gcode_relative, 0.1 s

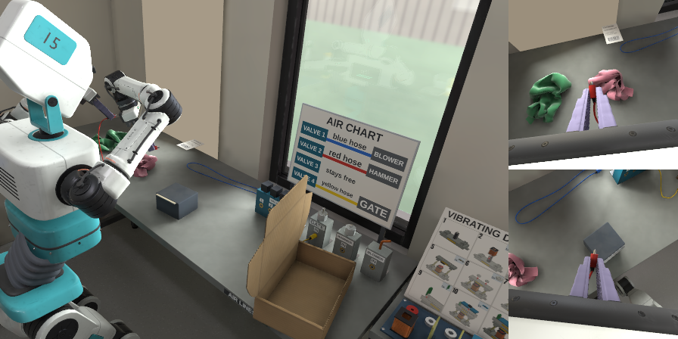R 430 22 1052, 29 -26 -92, -66 -75 0, 13. L 491 375 1057, 62 -8 -78, -13 -99 0, 13. Base. Camera -375 -1052 1669, 71 52 -47, 62 -78 8

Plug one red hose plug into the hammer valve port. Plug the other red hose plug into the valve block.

T1 G91 G1 X-0.8 Y-2.4 Z9.0 A-0.3 B-0.4 C0.2 S0.0
T2 G91 G1 X-3.1 Y-2.7 Z9.7 A-0.2 B-0.4 C1.0 S0.0
